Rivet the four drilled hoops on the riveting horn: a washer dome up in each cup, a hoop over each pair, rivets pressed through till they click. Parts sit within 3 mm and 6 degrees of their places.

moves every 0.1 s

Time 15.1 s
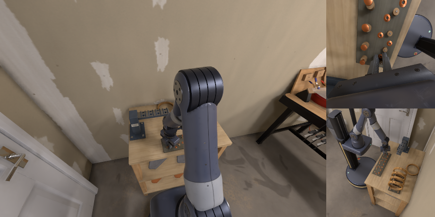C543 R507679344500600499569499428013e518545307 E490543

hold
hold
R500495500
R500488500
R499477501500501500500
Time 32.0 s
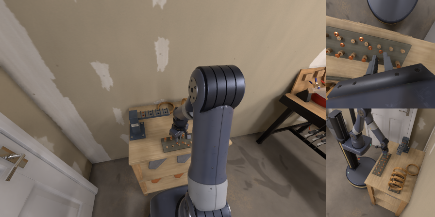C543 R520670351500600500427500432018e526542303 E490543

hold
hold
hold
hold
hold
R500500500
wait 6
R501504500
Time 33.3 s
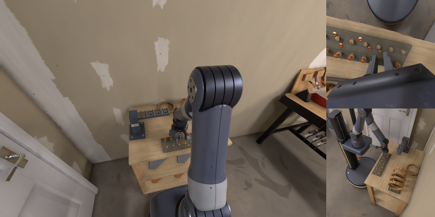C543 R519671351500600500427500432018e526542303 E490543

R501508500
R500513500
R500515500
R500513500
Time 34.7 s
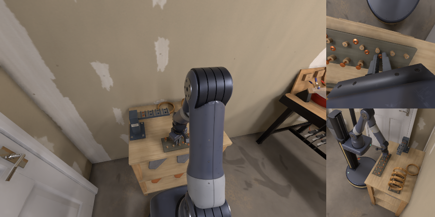C543 R519679351500600500427500432012e525546310 E490543

hold
hold
hold
R500494500
R500485500
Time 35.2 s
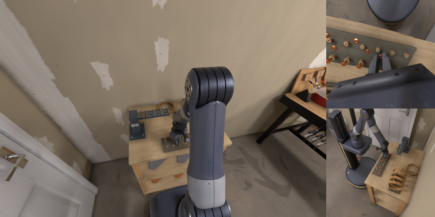C543 R519677351500600500427500432012e525545309 E490543

R500474500500498501500
R498465501499494501500
R495459503498489502500
R492458506497484502500
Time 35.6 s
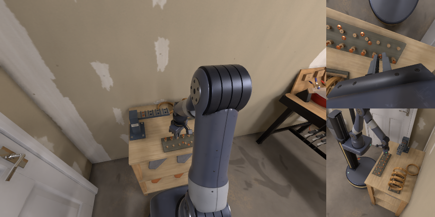C543 R518661353498600498436497423012e527539299 E490543

R490459509497482502500
R486462512497482502500
R483465515497482502500
R480467517496481502500
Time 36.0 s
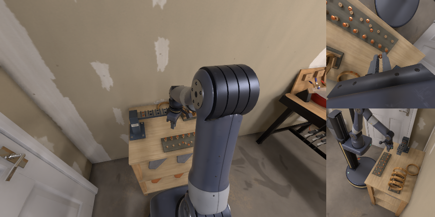C543 R511644358497600492460492409012e526537294 E490543

R477471519496482502500
R475474521496482501500
R473477523496482501500
R472481524497482501500
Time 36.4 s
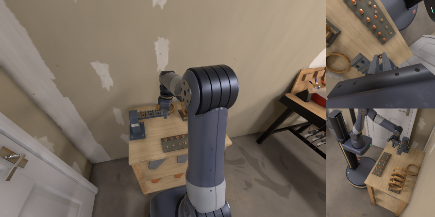C543 R499633368498599485487485402012e522540300 E490543

R470485525497482501500
R469488525496482500500
R467492527496482500500
R466497528497483500500
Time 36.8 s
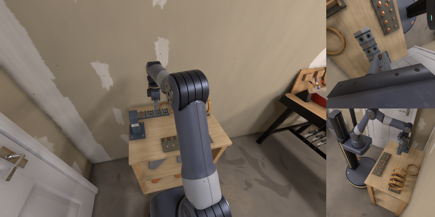C543 R484629379503598479514479403012e513549312 E490543

R471505523498489500500
R477511517499495500500
R487514508500498501500
R496513501
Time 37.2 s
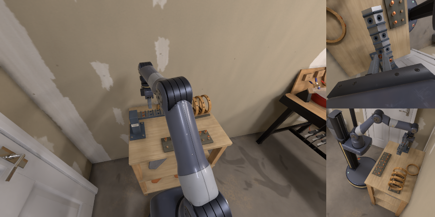C543 R476634385505597478522477405012e506559321 E490543

R501507498501500500500
hold
R501500499
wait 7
R501499498
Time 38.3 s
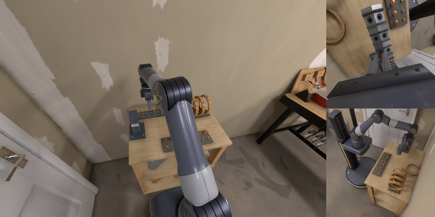C543 R476636385505598479522478405012e506559321 E490543

hold
hold
hold
R502505498
R502510496
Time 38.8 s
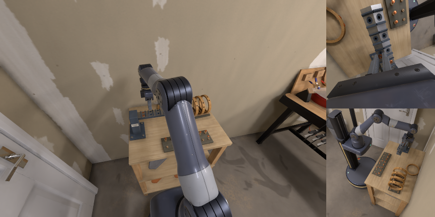C543 R476637385505598479522478405012e506559321 E490543

R502512496
R501509496
R501505497
hold
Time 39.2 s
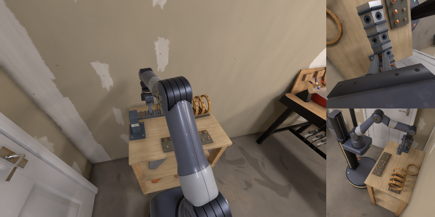C543 R476641383505598479522478405012e506559321 E490543

hold
R501499499500500500512
hold
hold
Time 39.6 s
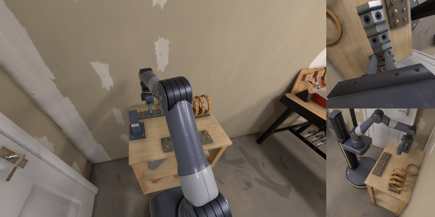C543 R476641383505598479522478405024e506559321 E490543

hold
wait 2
R501497499
R501494499
hold
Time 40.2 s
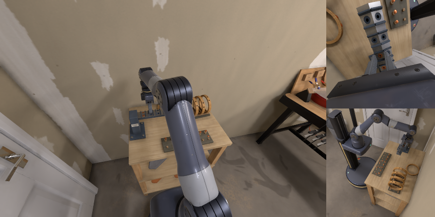C543 R476640383505598479522478405024e506559321 E490543

hold
hold
R501499499500500501476
hold
hold
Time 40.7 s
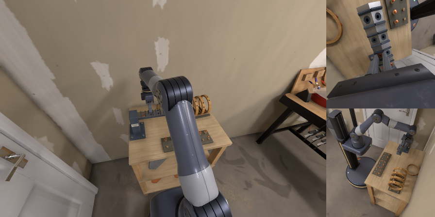C543 R476640383505598478522478405009e506559321 E490543

hold
hold
hold
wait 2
R501501499
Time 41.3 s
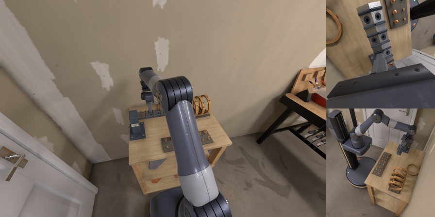C543 R476640383505598479522478405000e506559321 E490543

R501504498
hold
R501501499
hold
R502502500
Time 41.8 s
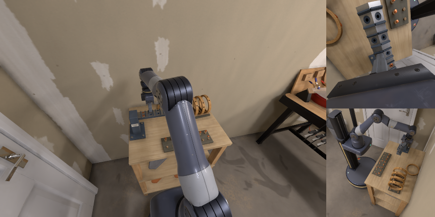C543 R476640383505598479522478405000e506559321 E490543

hold
hold
R501498500
R500496500
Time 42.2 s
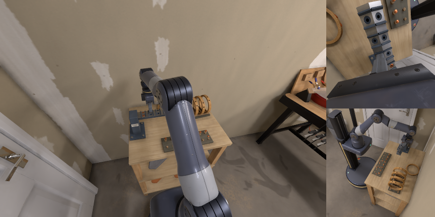C543 R476641383505598478522478405000e506559321 E490543

hold
R501498499
hold
hold
R501499499500500500524
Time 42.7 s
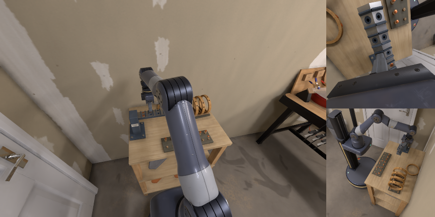C543 R476640384505598478522478405000e506559321 E490543

hold
hold
hold
hold
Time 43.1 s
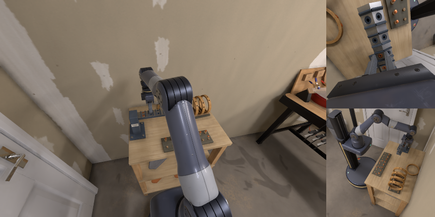C543 R476640384505598478522478405024e506559321 E490543

hold
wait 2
R501493500501500500494
R504487499
R514485493501503500500
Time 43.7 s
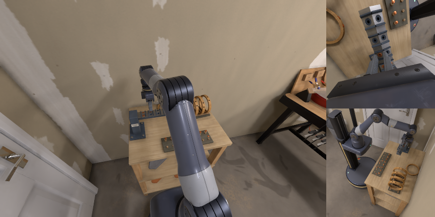C543 R478637383505598479521479405018e507558320 E490543

R526487485501506500500
R537492478503510501500
R543499473504514501500
R546505471505516500500
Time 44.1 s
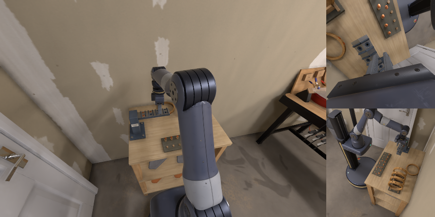C543 R494635374500599484505484401018e516547310 E490543

R544510471505516499500
R543515471505517499500
R542520471505517499500
R540524473505516499500
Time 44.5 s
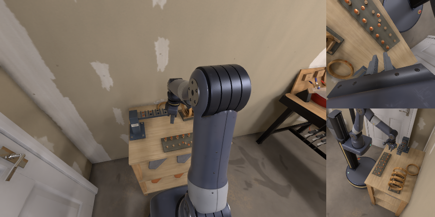C543 R513642362498600492479492403018e525539297 E490543

R537528475504517499500
R533535478504517498500
R528540481504516498500
R521542486503512498500
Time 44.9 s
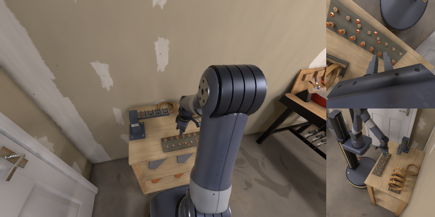C543 R526659354499600498456498410018e530538295 E490543

R514541491502507498500
R507532496501503499500
R502519499
R500509499
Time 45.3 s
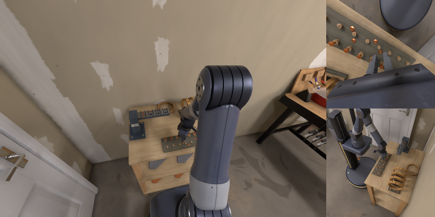C543 R529671352500600500452500412018e531542303 E490543

hold
hold
hold
hold
hold
R500500500
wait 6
R500504500
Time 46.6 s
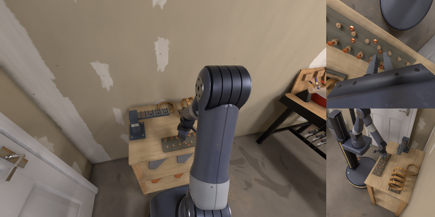C543 R529671352500600500452500412018e531542304 E490543

R500509500
R501513500
R501515500501501500500
R501513500
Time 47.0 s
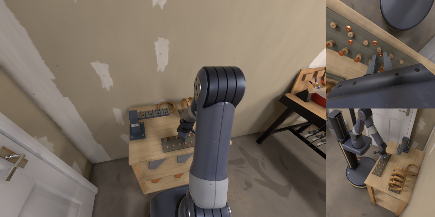C543 R529677352500600500451500413018e531545308 E490543

R501508500500500500500
hold
hold
R500500499500500500482
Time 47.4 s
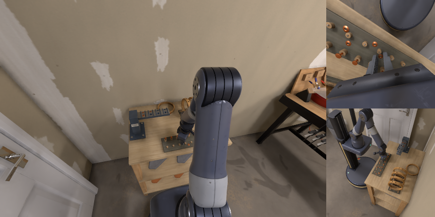C543 R529679352500600500451500413018e531546310 E490543

hold
hold
hold
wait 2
R501494500
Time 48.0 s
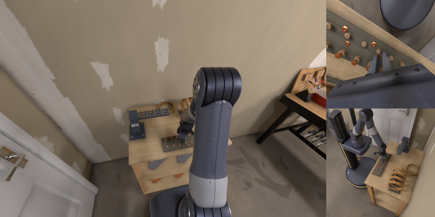C543 R529679352500600500451500413013e531546310 E490543

R500486500
R495475502501498500500
R489466504502495499500
R481461508503489498500
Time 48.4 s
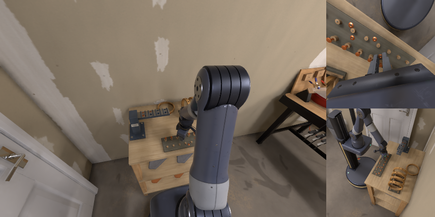C543 R527668353501600502454502411013e530541302 E490543

R473460511504485498500
R467461514504483499500
R465464515504482499500
R464466517505482499500
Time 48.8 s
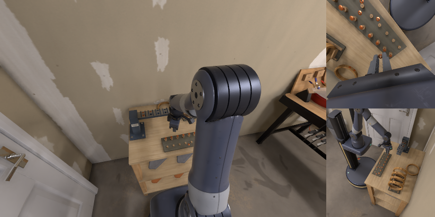C543 R513651359502600508478508403013e525537292 E490543

R462468518506482499500
R461470518506482500500
R460472519505482500500
R459474520505483501500
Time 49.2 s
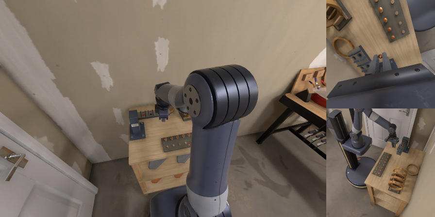C543 R495638367500599517506517402013e522536289 E490543

R459479520505485501500
R465488518503490501500
R472497516502495501500
R485506511
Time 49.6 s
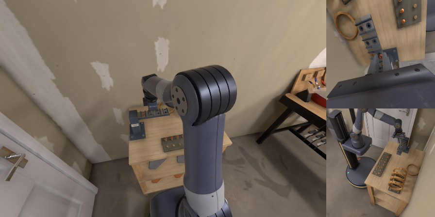C543 R479632375496598521521521405013e516539293 E490543

R495510505
R500507501500500500500
R501503500
hold
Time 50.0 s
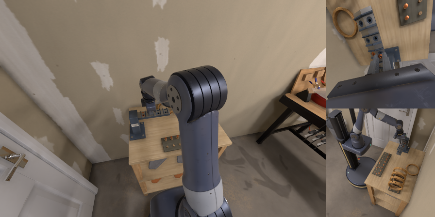C543 R478636376496598521522522405013e515540296 E490543

hold
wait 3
R502499499
hold
hold
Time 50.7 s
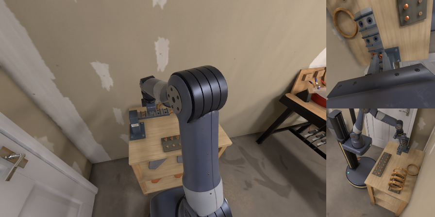C543 R478636376496598521522522405013e515540296 E490543

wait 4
R500505501
R500511502
R500512502
R500510502
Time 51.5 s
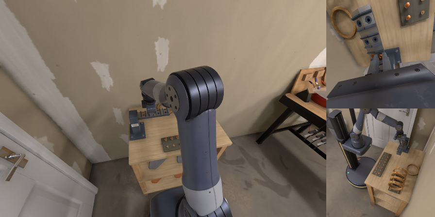C543 R478639377496598521522522405013e514541298 E490543

hold
R501501500
hold
hold
R501500499500500500511
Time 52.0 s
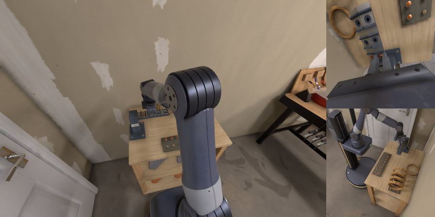C543 R477641378495598521522522405013e513541299 E490543

hold
hold
hold
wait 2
R502494498500500500495
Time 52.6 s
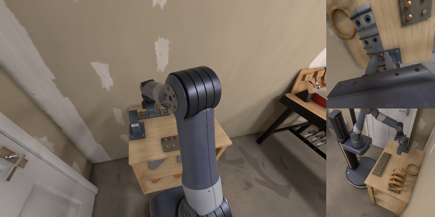C543 R477641377495598521522522405023e513541299 E490543

R505489495
R515489490
R526493484
R537500480
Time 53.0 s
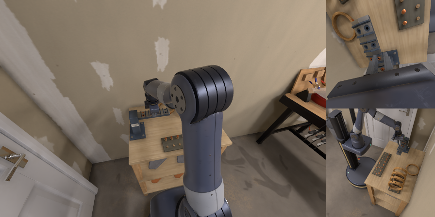C543 R482637375496598521522522405018e518538293 E490543

R544507477499500500500
R546512477496502499500
R546515477493504499500
R546518477492505499500
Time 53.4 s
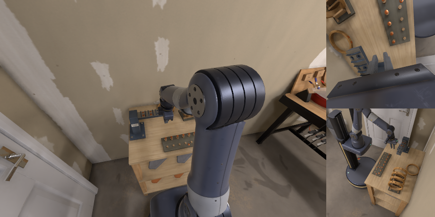C543 R503642364496599516519516403018e525535288 E490543

R546521478493505498500
R544523479493505498500
R542525480492505499500
R541528480493504499500
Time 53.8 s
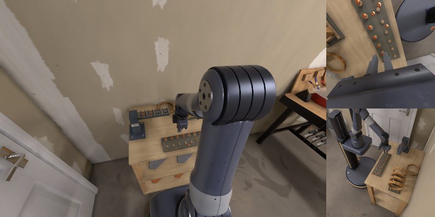C543 R523652355499600505512505401018e530536290 E490543

R538530482495503499500
R532532485
R524532489
R513526494
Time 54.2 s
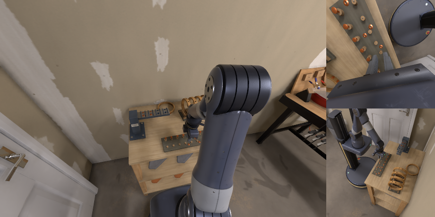C543 R537666349499600500509500400018e534539298 E490543

R505518498
R501508499
hold
hold
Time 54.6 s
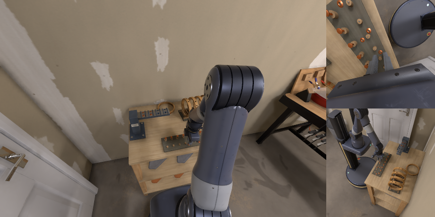C543 R538671349500600500509501400018e535541302 E490543

hold
hold
hold
R500500500
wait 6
R500504500
R500509500
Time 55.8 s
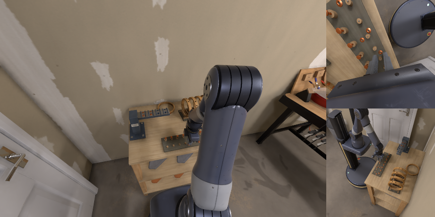C543 R538672349500600500509500400018e535541303 E490543

R500513500
R501515500
R501513500
R500508500499501500500
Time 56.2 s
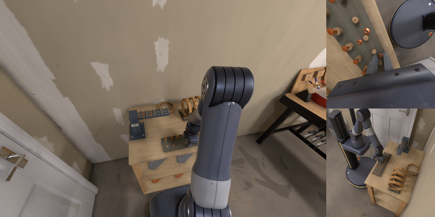C543 R538678349500600500509500400018e535544308 E490543

R500503500
hold
hold
R500500499501500500482
hold
